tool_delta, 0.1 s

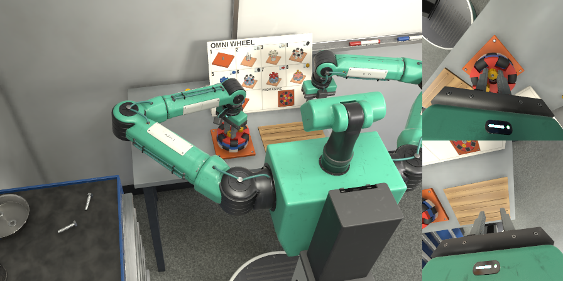R 390 1207 1191, 0 100 1, 99 0 16, 35. L 81 1274 1121, 0 100 0, -72 0 70, 21. Base. Camera 1362, 1 76 65, 100 -1 0

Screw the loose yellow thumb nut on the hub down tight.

R500500500 L500500500500500502488 B500500500
